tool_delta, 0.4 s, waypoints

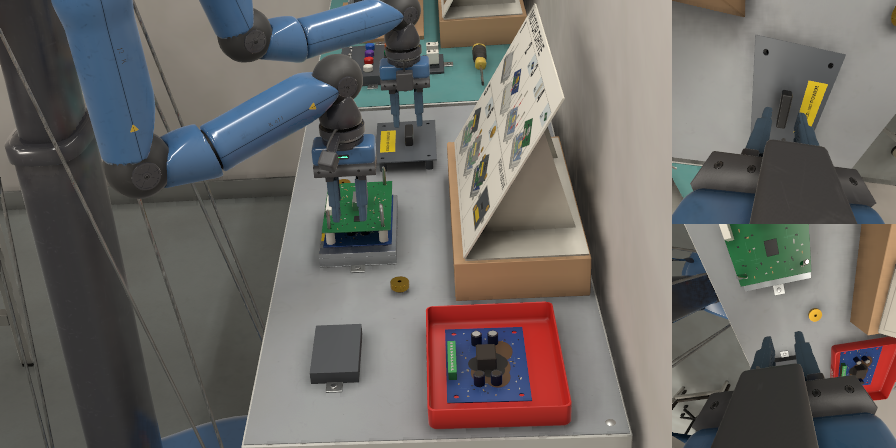R -54 846 1550, 0 100 0, 100 0 -6, 31. L 62 914 2038, 0 100 0, -100 0 6, 34. Base. Camera 987, -4 49 87, 100 9 0

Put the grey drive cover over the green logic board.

R500500500 L501500530
